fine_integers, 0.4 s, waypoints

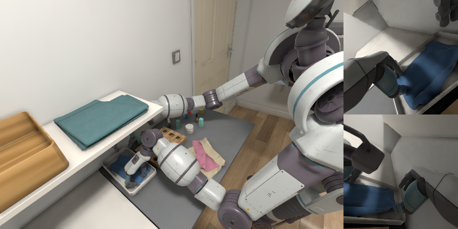R 863 62 111, 23 24 -94, 65 69 34, 54, tips 21 21 153, 30 95 154, 6 95 155. L 725 187 29, 0 0 -100, -58 -81 0, 33, tips 21 -31 153, 30 -84 155, 6 -85 154. Base. Camera 358 603 755, 27 -78 -57, -96 -27 -9
86264,6213,11055,10976,27661,4780,5388,2094,2063,15331,3004,9480,15443,581,9502,15452,72503,18682,2872,-29865,9610,-22,3280,2139,-3125,15281,2992,-8438,15469,620,-8452,15442,0,0,0

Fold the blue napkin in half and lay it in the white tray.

86315,6197,10992,11063,27736,4705,5415,2111,2032,15332,3010,9488,15440,585,9511,15447,72513,18678,2601,-29864,9610,-19,3404,2146,-3074,15369,2994,-8518,15474,616,-8483,15446,-21,0,0
